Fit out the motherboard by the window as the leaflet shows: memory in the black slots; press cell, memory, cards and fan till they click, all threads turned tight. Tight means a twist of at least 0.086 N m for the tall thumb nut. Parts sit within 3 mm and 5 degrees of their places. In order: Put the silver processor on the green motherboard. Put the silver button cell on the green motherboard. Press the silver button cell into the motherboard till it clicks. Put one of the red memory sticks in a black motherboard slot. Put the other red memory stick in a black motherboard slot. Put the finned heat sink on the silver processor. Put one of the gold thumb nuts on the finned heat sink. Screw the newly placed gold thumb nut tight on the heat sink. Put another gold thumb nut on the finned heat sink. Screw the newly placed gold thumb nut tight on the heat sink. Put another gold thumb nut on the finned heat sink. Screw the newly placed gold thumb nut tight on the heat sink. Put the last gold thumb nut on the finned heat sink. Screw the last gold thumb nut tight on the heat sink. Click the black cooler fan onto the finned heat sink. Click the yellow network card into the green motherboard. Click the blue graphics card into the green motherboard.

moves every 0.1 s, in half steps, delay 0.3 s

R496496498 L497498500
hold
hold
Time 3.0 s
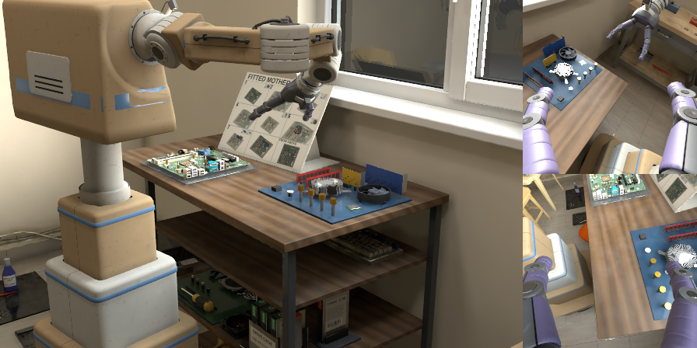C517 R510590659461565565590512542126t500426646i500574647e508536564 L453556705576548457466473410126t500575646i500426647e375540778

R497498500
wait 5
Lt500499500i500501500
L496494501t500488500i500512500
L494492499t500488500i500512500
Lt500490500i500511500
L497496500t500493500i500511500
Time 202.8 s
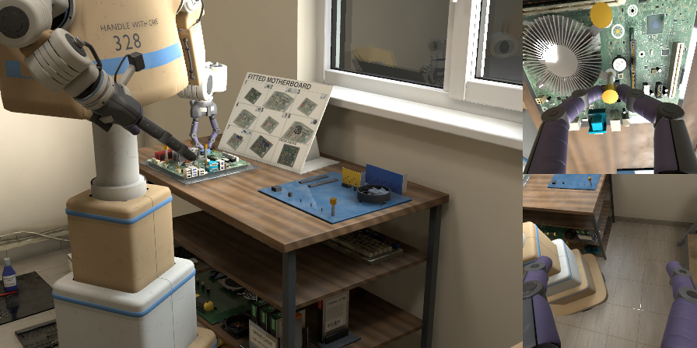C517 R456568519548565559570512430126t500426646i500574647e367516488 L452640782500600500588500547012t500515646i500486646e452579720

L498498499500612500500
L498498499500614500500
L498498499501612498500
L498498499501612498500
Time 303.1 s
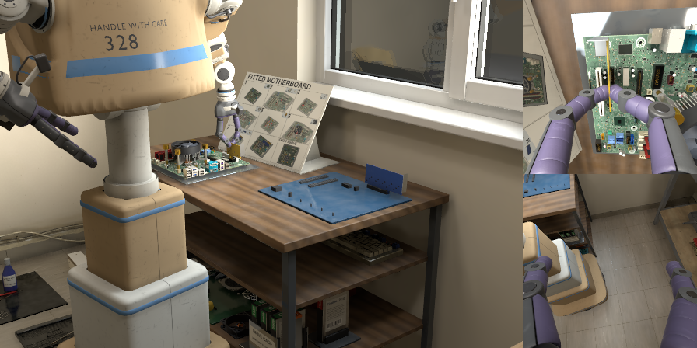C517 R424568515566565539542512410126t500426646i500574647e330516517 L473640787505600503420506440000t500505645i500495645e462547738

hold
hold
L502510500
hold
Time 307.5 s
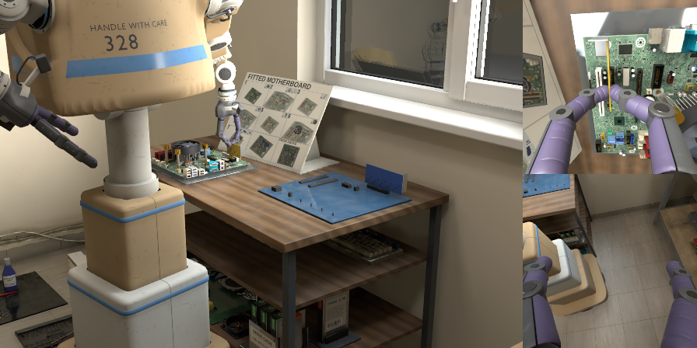C517 R424568515565565539542512410126t500426646i500574647e330516517 L473640787504600502420505440000t500506645i500495645e464546739

hold
hold
hold
hold
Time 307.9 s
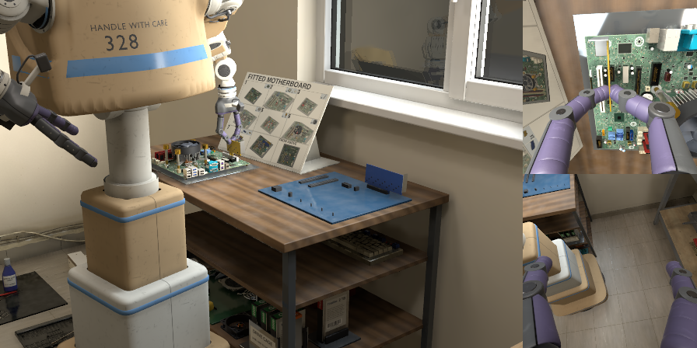C517 R424568515566565539542512410126t500426646i500574647e330516517 L473638787504600502420505440000t500506645i500495645e460546739

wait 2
L502504500498500502500
L502508500496500504500
L504508502
L502506502498500502500
L500506500
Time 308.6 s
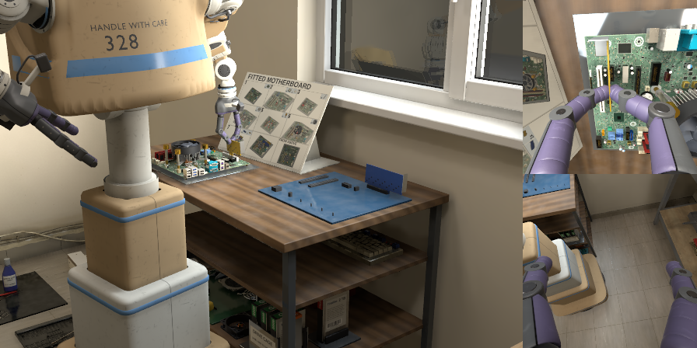C517 R424568515566565539542512410126t500426646i500574647e330516517 L473638787504600501420504440000t500506645i500495645e465545740

L500506498
Le498502498
L498502498
L496502496e481510493
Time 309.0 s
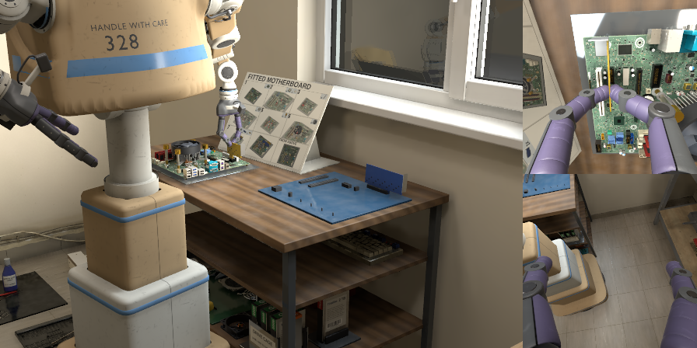C517 R424568516566565539542512410126t500426646i500574647e330516517 L473640787503600500420502440000t500506645i500495645e471544741

L496502496e475512494
hold
L498502496
hold
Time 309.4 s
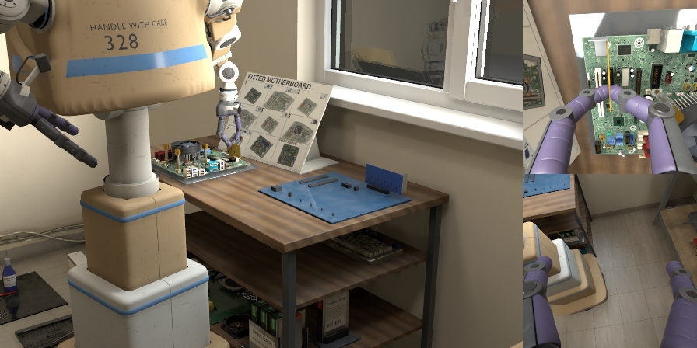C517 R424568515566565539542512410126t500426646i500574647e330516517 L473640787502600500420502440000t500506645i500495645e470544741

hold
L500502500
L502502502
L504504502500500502500
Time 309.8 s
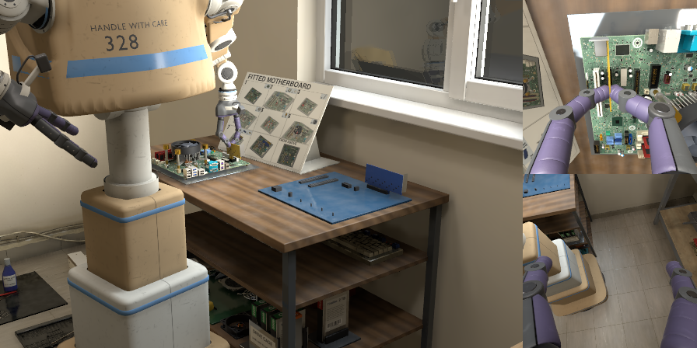C517 R424568515566565539542512410126t500426646i500574647e330516517 L472640787502600500420502440000t500506645i500495645e467546740

L502506500e500506496
L500508498e496508494
L500510498e498506496
Le500506498
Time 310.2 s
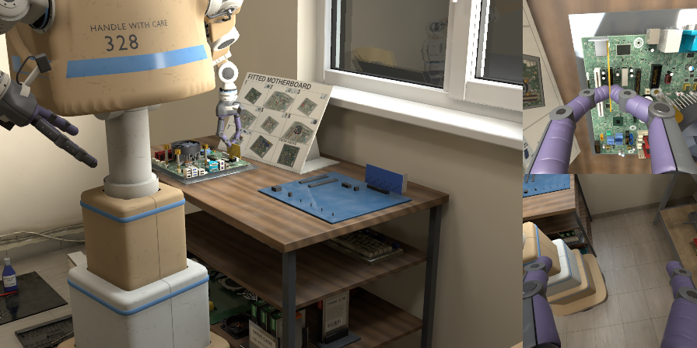C517 R424568515566565539542512410126t500426646i500574647e330516517 L473640787502600500420502440000t500506645i500495645e469545740

hold
hold
hold
L500502500e488506495
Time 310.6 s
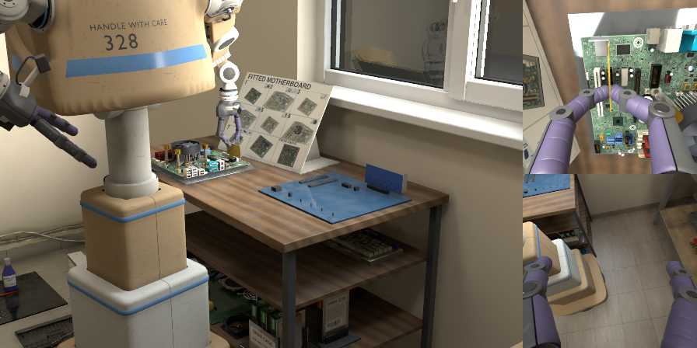C517 R424568515566565539542512410126t500426646i500574647e330516517 L473640787502600501420502440000t500506645i500495645e468545740

L500494500e477508494
L500486500e473510492
L500480500e475506494
L500484498e486500497
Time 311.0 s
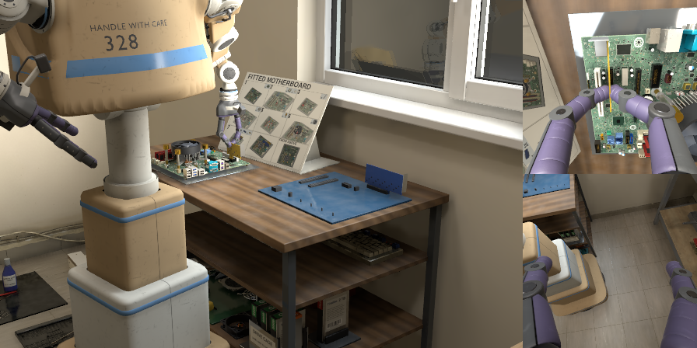C517 R424568515566565539542512410126t500426646i500574647e330516517 L473640787502600500420501440000t500506645i500495645e466546739

hold
hold
hold
hold
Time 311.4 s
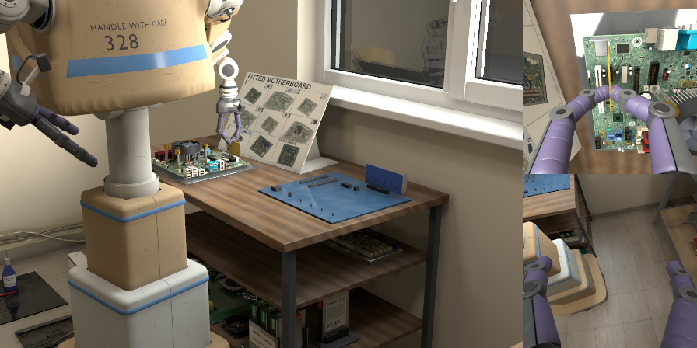C517 R424568516566565539542512410126t500426646i500574647e330516517 L473638787502600500420501440000t500506645i500495645e463547739

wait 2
L500498504498500502500
L502498504494500506500e550474518
L504500504493500511500e543480513
L504500498493500511500
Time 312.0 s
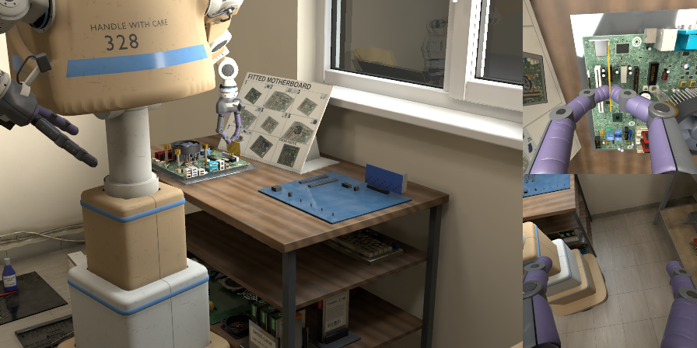C517 R424568516566565539542512410126t500426646i500574647e330516517 L472638787501600500420501440000t500506645i500495645e465546740

L502500494492500507500
hold
hold
hold
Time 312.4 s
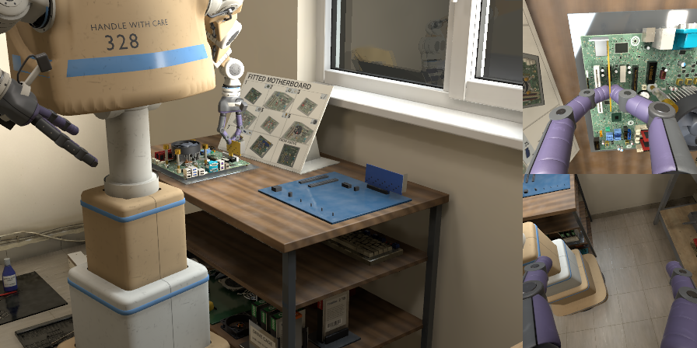C517 R424568516565565539542512410126t500426646i500574647e330516517 L473638787496600495420493440000t500506645i500495645e471543741

hold
hold
hold
hold
hold
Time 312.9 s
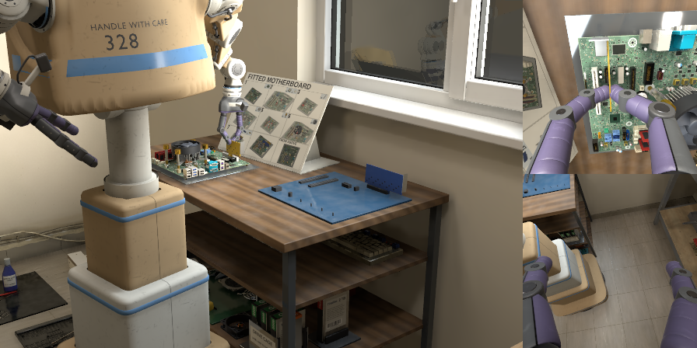C517 R424568516566565539542512410126t500426646i500574647e330516517 L473638787495600494420492440000t500506645i500495645e471543741

L502504502
L502510502e494516494
L502510500e491518493
L500508500e493516492
L498504500502500500500e491512493
L498502496e491512493
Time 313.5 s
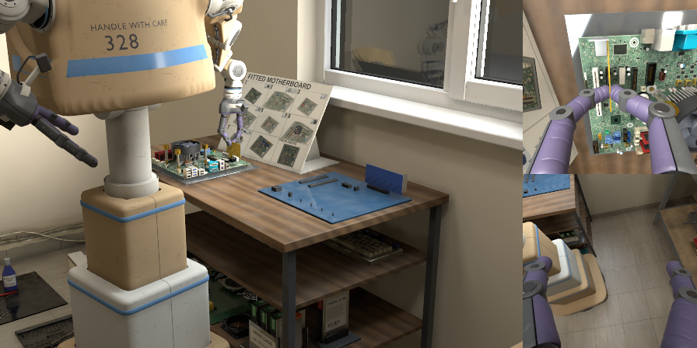C517 R424568516565565539542512410126t500426646i500574647e330516517 L473640787495600494420492440000t500506645i500495645e470545740

Le489512493
L498502496
L496502496e489512493
L496500496e489514493
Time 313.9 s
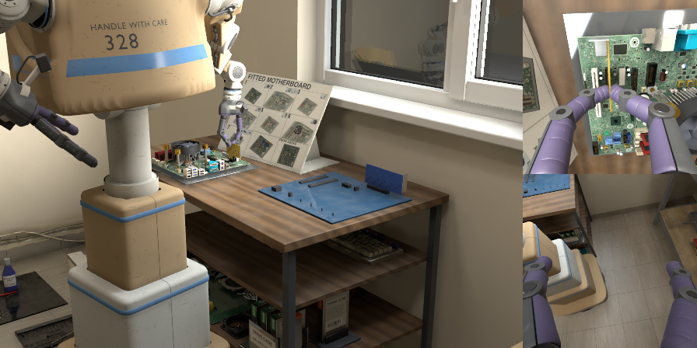C517 R424568515566565539542512410126t500426646i500574647e330516517 L473640787495600495420493440000t500506645i500495645e469547739

hold
hold
L502502500
L504502502e504504498
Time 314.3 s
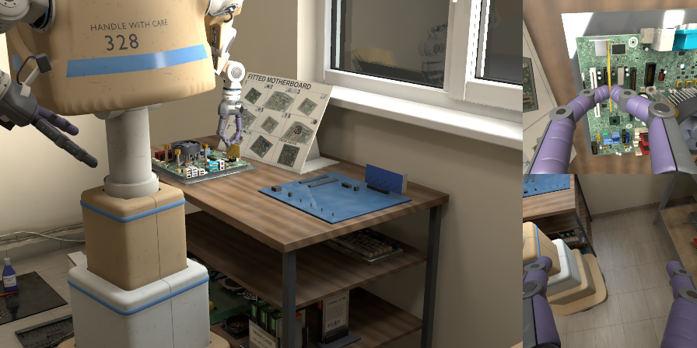C517 R424568515566565539542512410126t500426646i500574647e330516517 L472640787495600495420493440000t500506645i500495645e467549738

L504504500
L502506500
L502508500
L502510498
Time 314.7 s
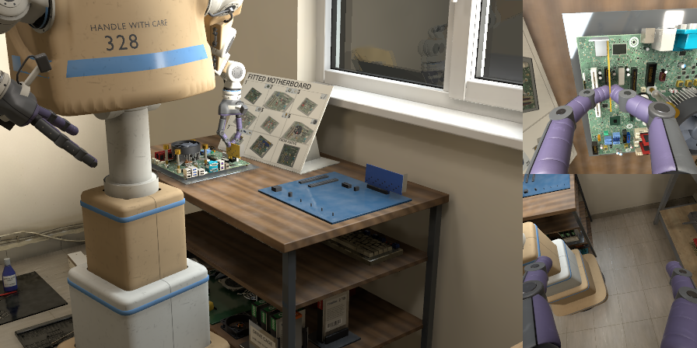C517 R424568515566565539542512410126t500426646i500574647e330516517 L473640787495600495420493440000t500506645i500495645e467550738

hold
hold
L502502500
L502496500
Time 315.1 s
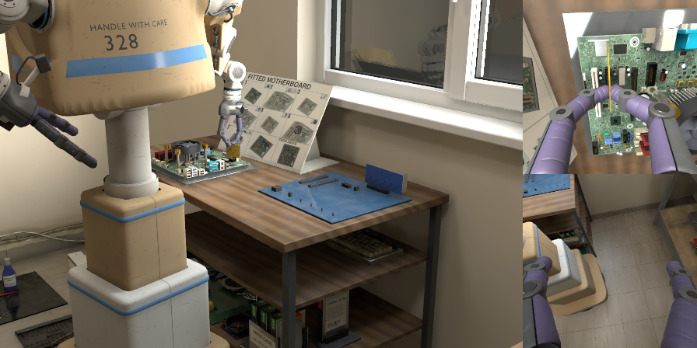C517 R424568515566565539542512410126t500426646i500574647e330516517 L473640787495600495420493440000t500506645i500495645e468550738

L502494500502500498500
L500492498504500496500
L500492496504500494500
L500494496504500494500
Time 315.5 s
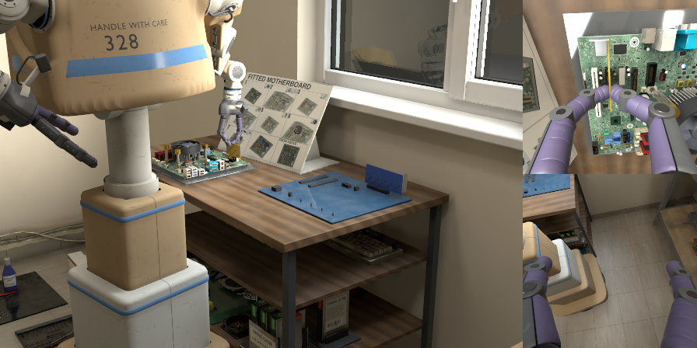C517 R424568516565565539542512410126t500426646i500574647e330516517 L473640787495600495420494440000t500506645i500495645e467550738

hold
hold
hold
hold
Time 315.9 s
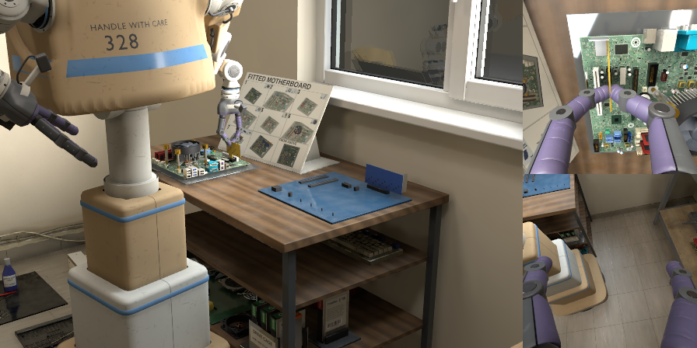C517 R424568515566565539542512410126t500426646i500574647e330516517 L473639787499600498420498440000t500506645i500495645e463552736

L500500502498500502500
hold
L502500500
L502502500
L502504500
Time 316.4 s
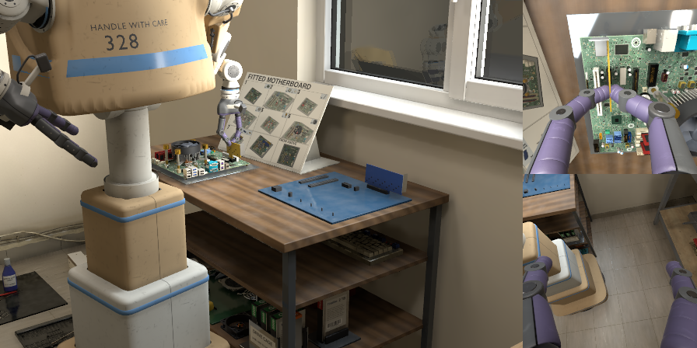C517 R424568516566565539542512410126t500426646i500574647e330516517 L473640787498600497420497440000t500506645i500495645e465551737

L502504500
L500502500
hold
hold
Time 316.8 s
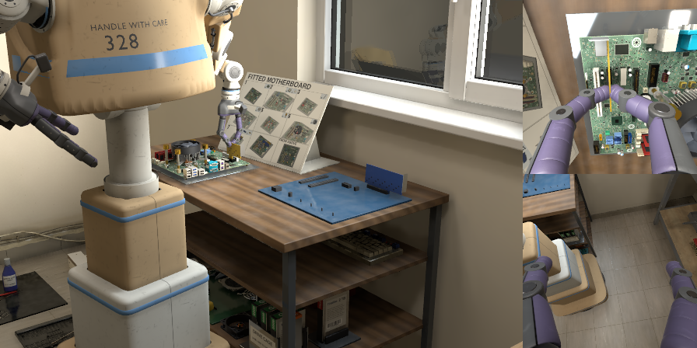C517 R424568516566565539542512410126t500426646i500574647e330516517 L473640787498600497420497440000t500506645i500495645e465551737

hold
hold
L500498498
hold
L498496498
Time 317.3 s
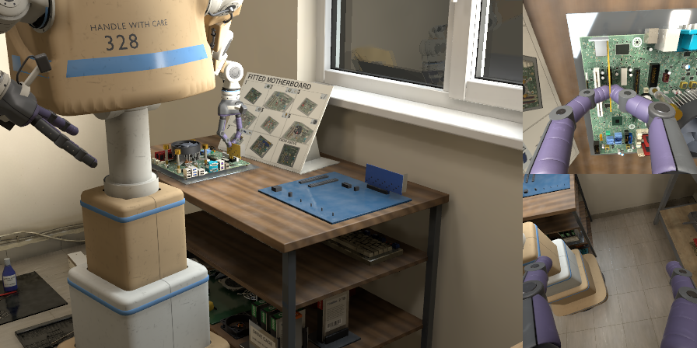C517 R424568515566565539542512410126t500426646i500574647e330516517 L473640787498600497420497440000t500506645i500495645e465551737

hold
hold
hold
L502500500
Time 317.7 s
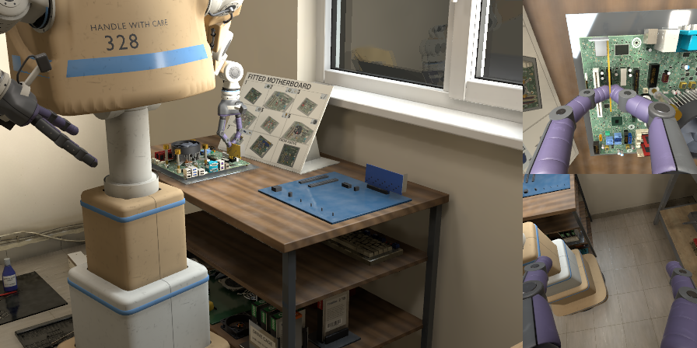C517 R424568516566565539542512410126t500426646i500574647e330516517 L473640787498600497420497440000t500506645i500495645e464551737

hold
L502502500
hold
L500500500
